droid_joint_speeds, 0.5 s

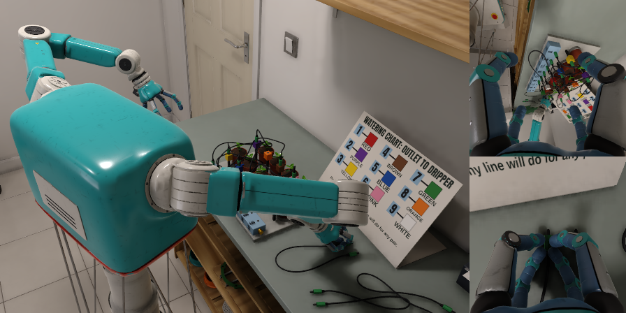R joints 64 61 -106 102 20 -65 -96, 494 -416 22, 57 -40 -72, -82 -28 -50, 10, tips 0 -14 121, 12 0 120, 0 10 118, -12 0 120. L joints 65 89 -70 128 101 -46 -87, 395 254 237, 22 -49 -84, 74 65 -18, 99, tips 0 56 123, 56 0 123, 0 -56 123, -56 0 124. Torso joints 527. Base. Camera -406 -787 1003, 60 54 -59, 67 -74 0

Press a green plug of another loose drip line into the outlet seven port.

[0.00, 0.01, 0.00, 0.01, 0.00, 0.00, 0.00, 0.78, 0.000, -0.020, 0.008, 0.028, 0.000, 0.014, 0.000, 0.032, 0.014, -0.030, 0.000, 0.014, 0.00, 0.00, 0.00, 0.00, 0.00, 0.00, 0.00, 0.21, 0.000, 0.000, 0.000, 0.000, 0.000, 0.000, 0.000, 0.000, 0.000, 0.000, 0.000, 0.000, 0.000, 0.000, 0.000, 0.000]
